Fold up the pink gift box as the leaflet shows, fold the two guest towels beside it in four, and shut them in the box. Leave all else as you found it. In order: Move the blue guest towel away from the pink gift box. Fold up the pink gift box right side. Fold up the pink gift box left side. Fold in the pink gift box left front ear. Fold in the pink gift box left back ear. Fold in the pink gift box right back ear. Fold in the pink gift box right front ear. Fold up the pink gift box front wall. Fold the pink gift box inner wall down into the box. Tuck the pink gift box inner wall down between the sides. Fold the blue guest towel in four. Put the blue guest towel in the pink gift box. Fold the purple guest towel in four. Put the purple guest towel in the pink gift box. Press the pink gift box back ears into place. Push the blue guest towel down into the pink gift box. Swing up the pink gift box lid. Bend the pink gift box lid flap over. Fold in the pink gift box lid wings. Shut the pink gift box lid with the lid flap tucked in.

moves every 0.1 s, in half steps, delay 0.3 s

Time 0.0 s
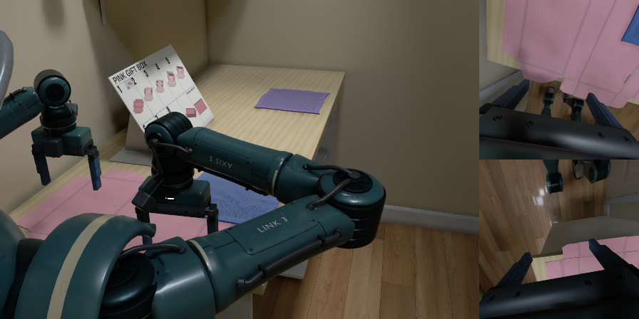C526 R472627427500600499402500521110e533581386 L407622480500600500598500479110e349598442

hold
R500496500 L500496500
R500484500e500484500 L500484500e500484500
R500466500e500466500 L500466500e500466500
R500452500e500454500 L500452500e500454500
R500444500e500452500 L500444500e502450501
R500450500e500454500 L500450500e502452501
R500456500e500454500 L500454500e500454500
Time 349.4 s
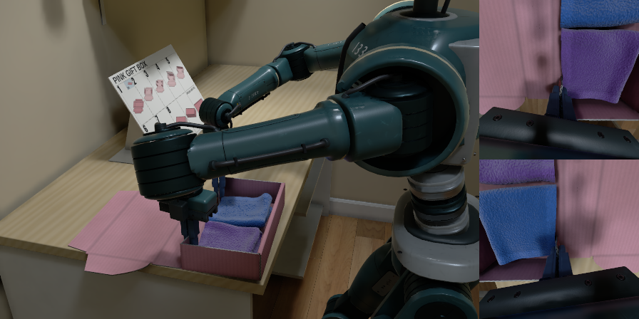C526 R484650514500600501400500503003e536580566 L471649462500600500590500456003e476567392

R495496501500518500519 L495496501500482500521
R495496501500518500500 L495496501500482500500
R495498501500516500500 L495496501500482500500
R495498501500510500500
hold
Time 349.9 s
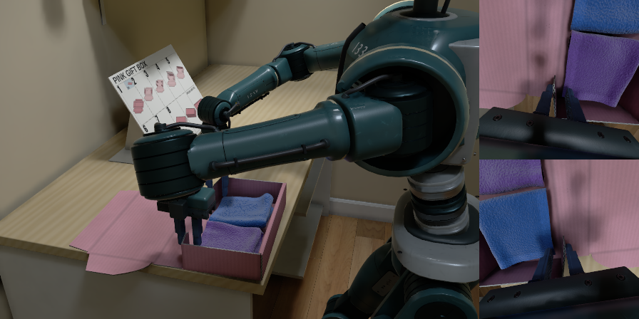C526 R483649514500600500401500516032e536580565 L470648462500600500595500468032e476567392

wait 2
R500498500
L500498500
Re501510503 Le498502499
Re501516503 Le498506499
Re500518504 Le499512497
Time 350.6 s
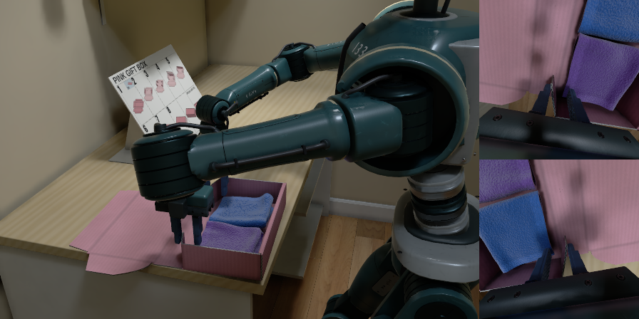C526 R482649514500600500402500522032e535580565 L469648462500600500597500474032e476567392

R500498500e497514505 Le499514495
Re499520506 Le499520495
Re500522504 Le500520493
R500498500e498520503 L497498501e500520496
Re498520503 Le500520496
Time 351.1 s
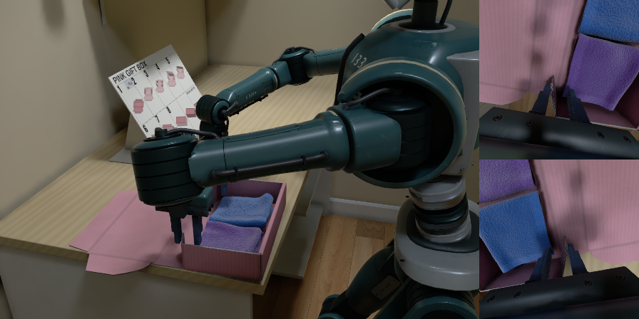C526 R483649514500600500402500522032e535585566 L469648462500600500597500474032e476570390

Re498520503 Le500520496
Re498520503 Le500518496
Re498522503 Le500520496
Re496522502 L500502500e500522496
Re497522501 Le502522497
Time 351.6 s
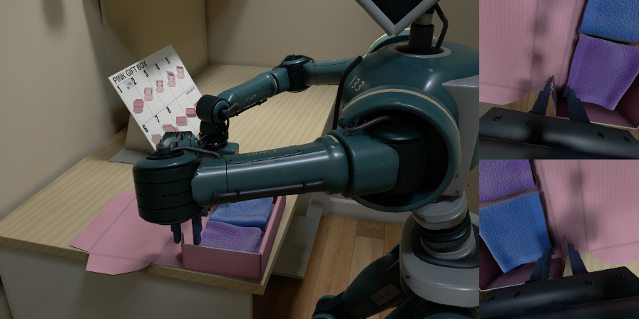C526 R483648514500600500402500522032e535590567 L469648462500600500597500474032e476575389

R500500500e497518501 Le501518498
Re501512503
R502502501
hold
R500502500
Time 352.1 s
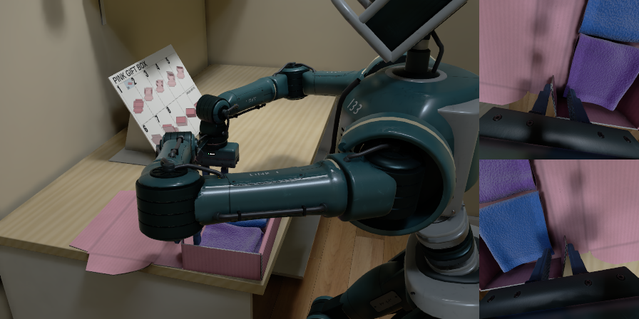C526 R483649514500600500402500522032e534595568 L469648462500600500597500474032e476580388

hold
hold
hold
R500500500500502500492 L500502500500498500492
R500502500500502500484 L500502500500498500484
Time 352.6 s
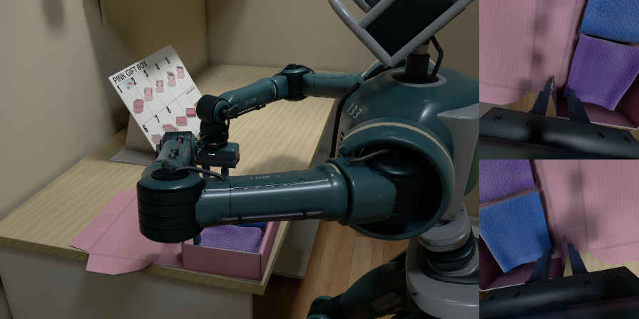C526 R483649514500600500402500522032e534595568 L469648462500600500597500474032e476580388

hold
R500500500500500500489 L500500500500498500485
R501500498
R501500498500502500492 L503500499500498500492
hold
hold
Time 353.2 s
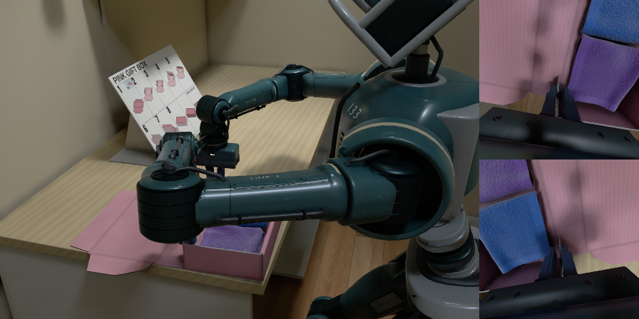C526 R483649514500600500403500523008e534595568 L469648462500600500597500476007e476580388

hold
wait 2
R497500493 L498500492
R497500486 L495500485
R495500481 L494500480
R494500483 L494500480
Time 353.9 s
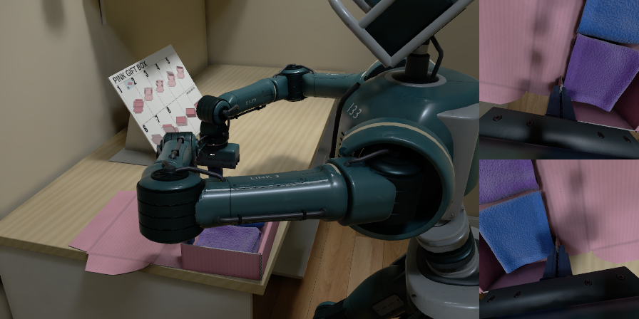C526 R482649514500600500403500523002e534595567 L469648462500600500597500477002e476580388

R494500483 L494500480
R494502483 L494500483
R494502483 L494502483
R496502484 L494502483
R497500489
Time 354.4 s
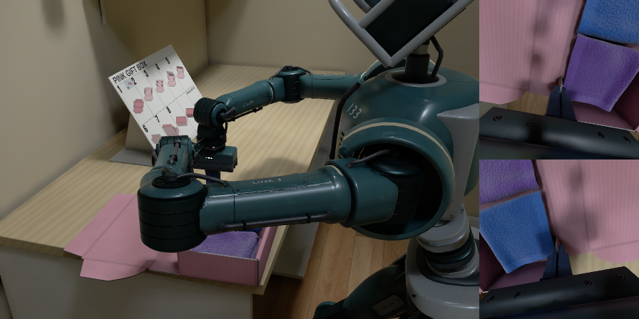C526 R481649509500600500403500523002e531596564 L468648457500600501597500477002e478580383

L499502495
hold
hold
R500500500501500498514 L501502498497498501510
L501502498497498501508
R501500498500500500500 L500500500500500500500
